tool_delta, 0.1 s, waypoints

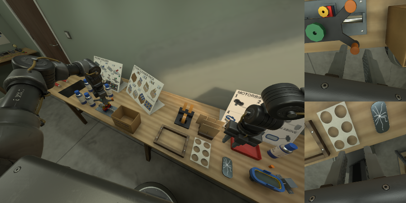R 372 492 206, 1 100 0, 83 0 -56, 31. L -364 565 551, 0 100 -1, 70 -1 -71, 28. Base. Camera 733, 0 71 70, 100 0 0

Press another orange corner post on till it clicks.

R499501500500500501500 L500500500501501501472 B500500500
